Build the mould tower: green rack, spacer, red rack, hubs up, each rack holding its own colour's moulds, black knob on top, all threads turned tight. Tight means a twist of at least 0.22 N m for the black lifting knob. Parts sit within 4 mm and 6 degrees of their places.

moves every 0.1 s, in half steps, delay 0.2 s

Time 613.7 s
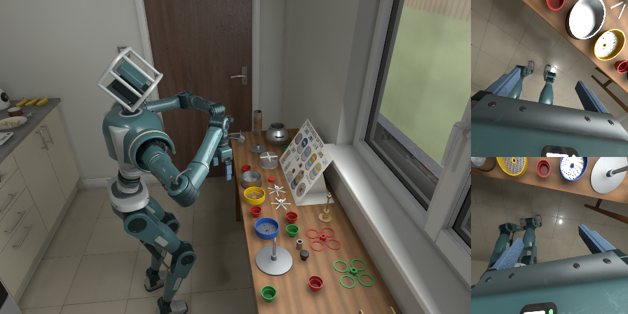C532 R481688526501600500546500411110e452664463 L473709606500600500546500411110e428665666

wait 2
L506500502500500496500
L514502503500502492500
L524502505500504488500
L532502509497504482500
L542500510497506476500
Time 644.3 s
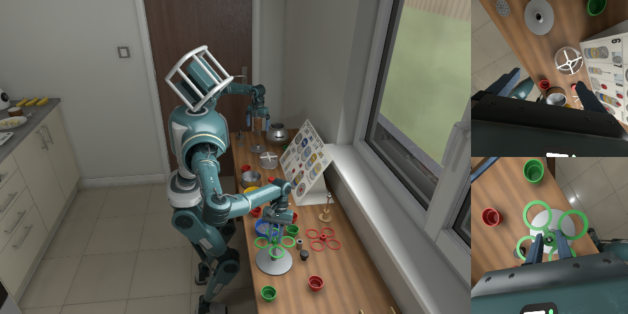C532 R532738472490594466404500528025e481669445 L525707660500600500583500444110e471665710

R500550500
R500538500
R500526500
R500518500500498500500
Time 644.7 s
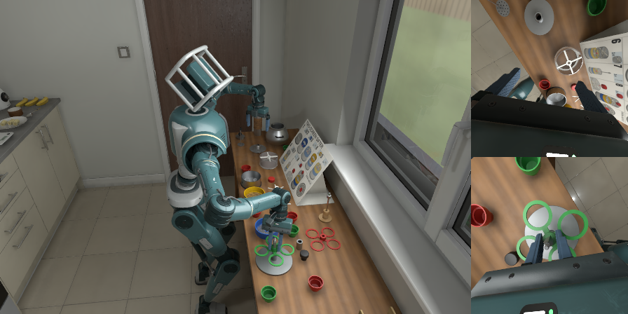C532 R532748472490594467404500528025e483671445 L525707660500600500583500444110e471665710

R500510500500492500500
R500504500500484500500
R500500500500480500500
R500500500500480500500
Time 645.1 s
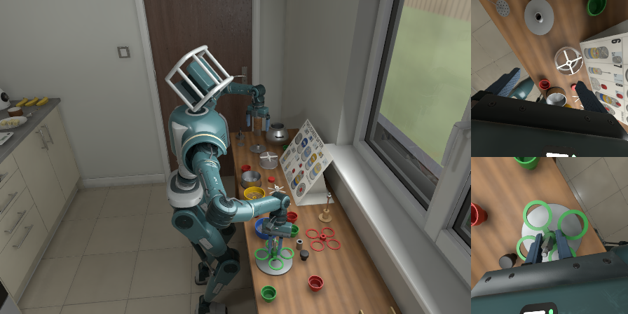C532 R532751472492594466403500523025e483671445 L525707660500600500583500444110e471665710

R500500500500482500500
R500500500500486500500
hold
hold
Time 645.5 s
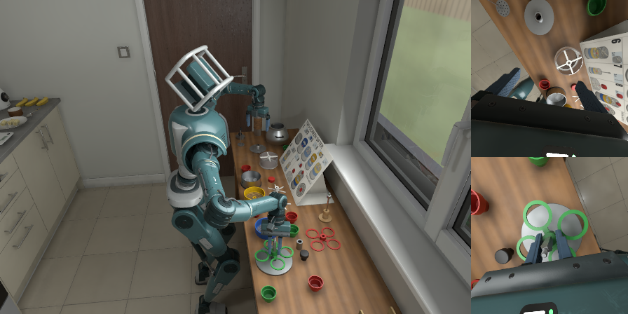C532 R532751472496594465401500511025e482671445 L525707660500600500583500444110e471665710

R498498501501506502500
R498498501501512502500
R498500501500516500500
R500500500500514500500
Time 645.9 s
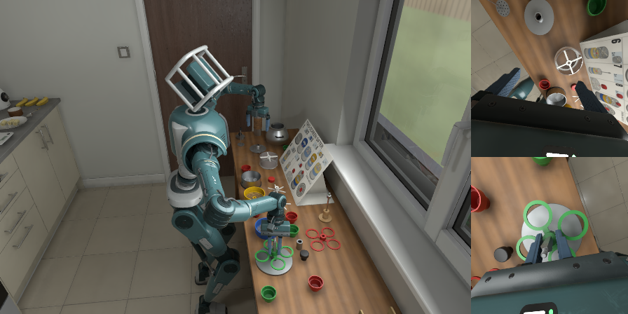C532 R532751472496594465401500512025e482671445 L526707660500600500583500444110e471665710

R500500500500510500500
R500500500500504500513
hold
hold
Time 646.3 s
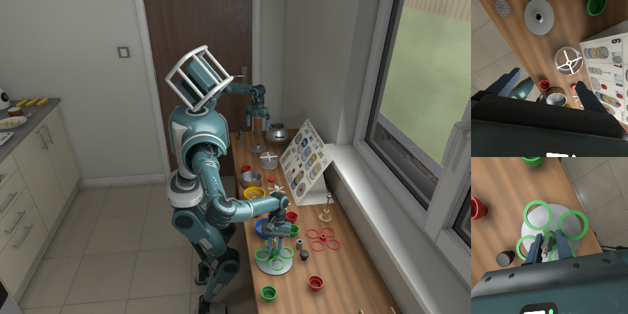C532 R532751472493594466402500521029e483671445 L525707660500600500583500444110e471665710

hold
hold
hold
R501478508
R503454516
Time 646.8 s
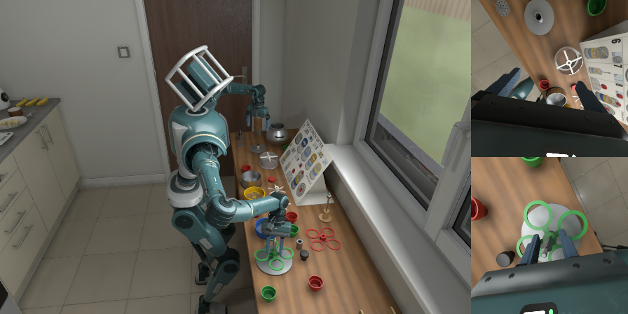C532 R532751472493594466402500521038e483671445 L525707660500600500583500444110e471665710

R506424528
R509410533
R524406538504490500500
R543416538511478500507
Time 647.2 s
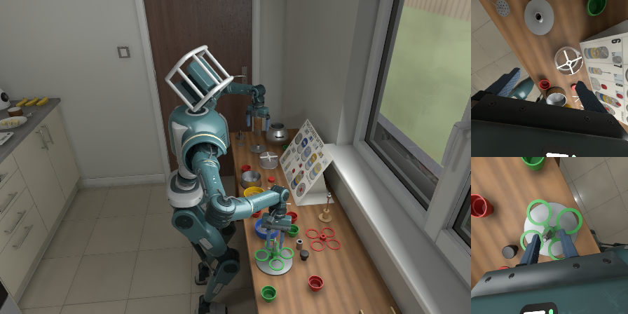C532 R533737477493594466402500521038e483670445 L525707660500600500583500444110e471665710

R575446534520458500500
R596482529524444500500e541500512
R601520525528436503500e541504514
R590548519528434505500e537506514
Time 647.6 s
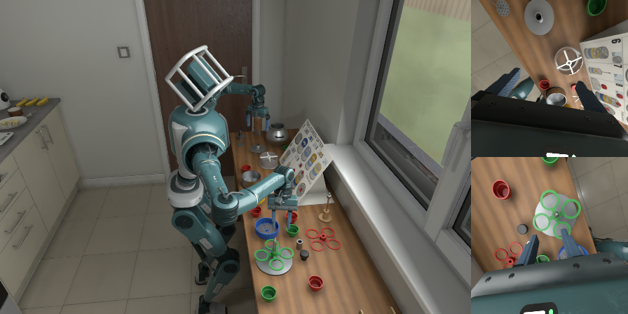C532 R547725484501597477400499494045e490669447 L525707660500600500583500444110e471665710

R563578513527434507500e531518515
R537592510524438509500e523522512
R513588505516458506500
R503568501508480503500
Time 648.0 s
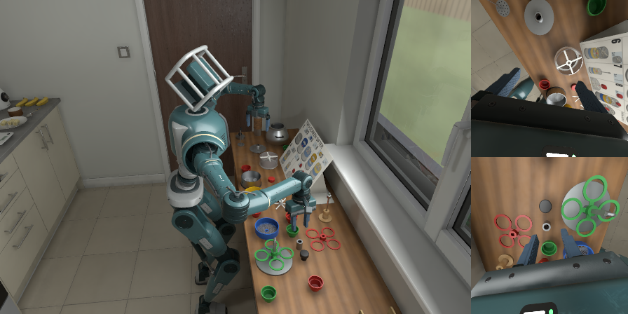C532 R560739488501600496413499450045e497672450 L525707660500600500583500444110e471664710

R498538501
R500512500500498500500
hold
hold
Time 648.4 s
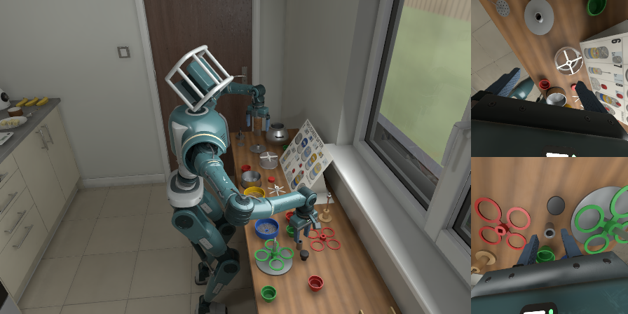C532 R561748488500600500418500442045e498675451 L525707660500600500583500444110e471664710

R500500500
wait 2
R497520503
R496540506
R498550505
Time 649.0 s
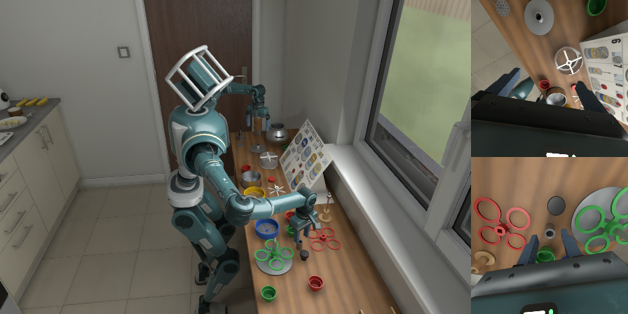C532 R561749488500600500418500442045e498675451 L525707660500600500583500444110e471664710

R499546503
R498530501
hold
R500502500
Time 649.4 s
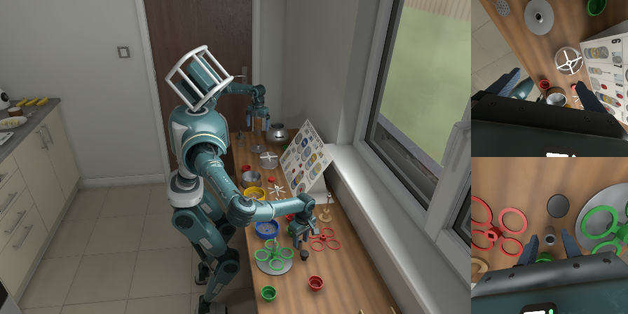C532 R560758489500600500418500442045e500678452 L525707660500600500583500444110e471664710

R500500500500500500475
hold
hold
hold
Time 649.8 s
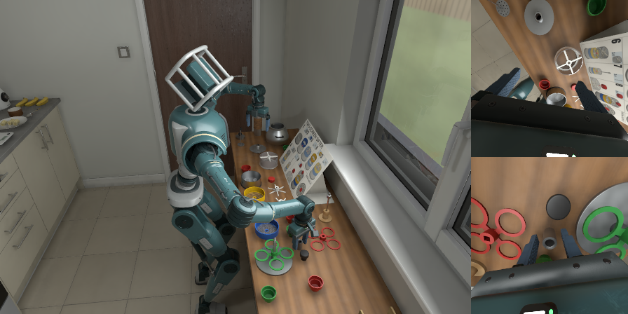C532 R560758489500600500418500442036e500678453 L525707660500600500583500444110e471664710

hold
hold
hold
R500500500500500500495
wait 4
R500478500
R500452500
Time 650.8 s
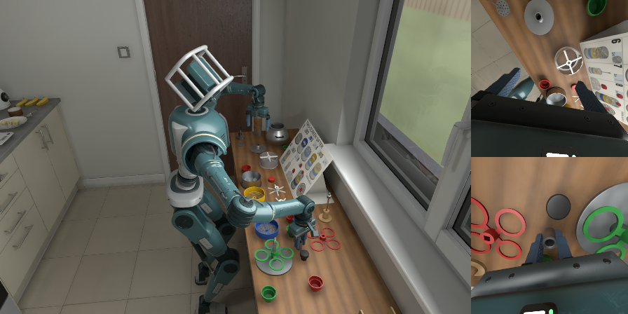C532 R560758489500600500418500442024e500678453 L525707660500600500583500444110e471664710

R499420498500492500500
R495400498500484500500
R482394490502478499500
R464398479502476499500
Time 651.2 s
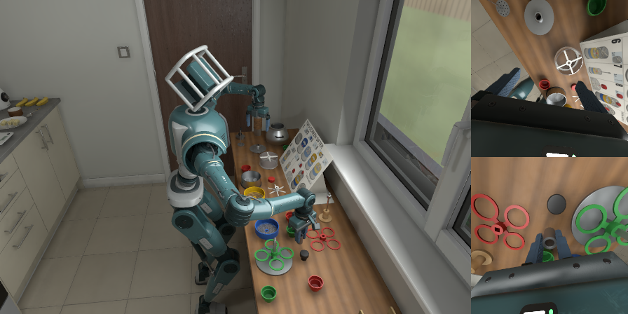C532 R560744489500600500422500438024e497674450 L525707660500600500583500444110e471664710

R443414466500474500500
R426432457500474500500
R413456449501476502500
R411472448501478502500
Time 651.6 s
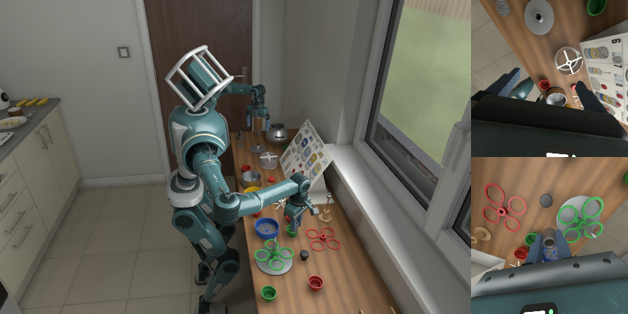C532 R547724481501600500436501423024e483668445 L526707660500600500583500444110e471664710

R423486456500486500500e410486490
R444494468500494500500
R470498483
R490500493
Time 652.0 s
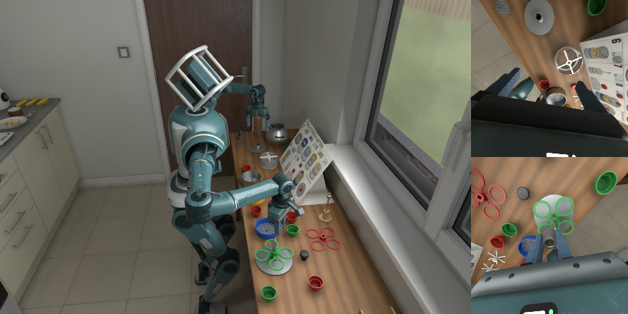C532 R533721473501600500443501418024e464664443 L525707660500600500583500444110e471665710

hold
hold
hold
R501514502
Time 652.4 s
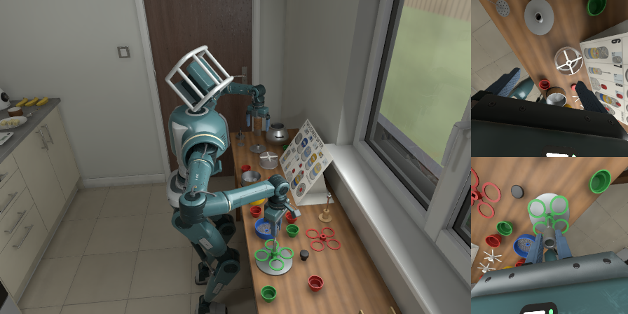C532 R532722472501600500443501418024e463664443 L526707660500600500583500444110e471665710

R500528504
R500534504
R499532503
R500520500
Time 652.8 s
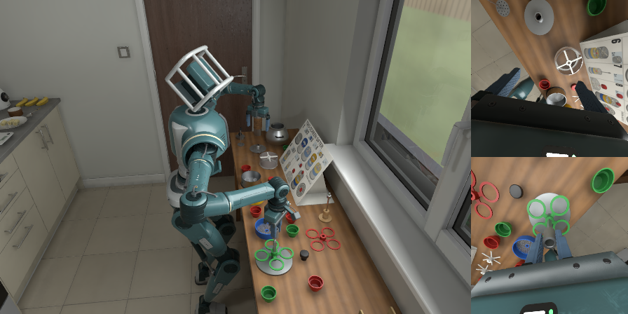C532 R532727473501600500443501418024e463664443 L525707660500600500583500444110e471665710

hold
R500500500
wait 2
R500504500
R500508500
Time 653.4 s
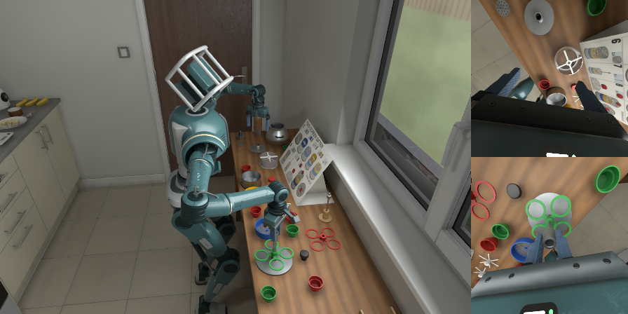C532 R532729473501600500443501418024e464664443 L525707660500600500583500444110e471665710

R500512500
R500512500
R500512500
R500512500
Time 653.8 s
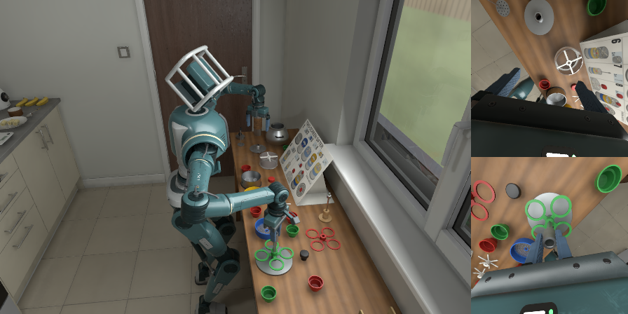C532 R532731473501600500443501418024e464664443 L525707660500600500583500444110e471665710

R500510500
hold
hold
hold
